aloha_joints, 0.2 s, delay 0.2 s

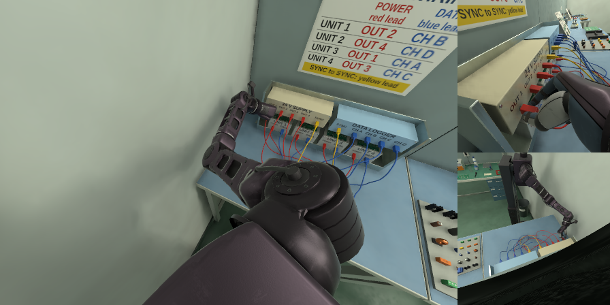R joints 47 5 66 74 -88 -64 122, 379 -605 1032, 24 -71 -67, -95 -32 -1, 2, tips 13 29 104, 13 49 105, 6 38 53, -9 36 47, -18 35 43. Torso joints 815. Base. Head -45 55. Camera 100 -51 1526, 41 -40 -82, -71 -71 0
[0.815, 0.081, 1.152, 1.296, -1.535, -1.115, 2.121, 0.02, 0.013, 0.029, 0.104, 0.013, 0.049, 0.105, 0.006, 0.038, 0.053, -0.009, 0.036, 0.047, -0.018, 0.035, 0.043, 0.815, 0.000, 0.000, 0.000, -0.784, 0.961]

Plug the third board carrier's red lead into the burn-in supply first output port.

[0.825, 0.107, 1.148, 1.248, -1.540, -1.115, 2.141, 0.00, 0.018, 0.058, 0.089, 0.020, 0.018, 0.087, 0.006, 0.038, 0.052, -0.009, 0.036, 0.047, -0.018, 0.035, 0.043, 0.815, 0.000, 0.000, 0.000, -0.782, 0.961]
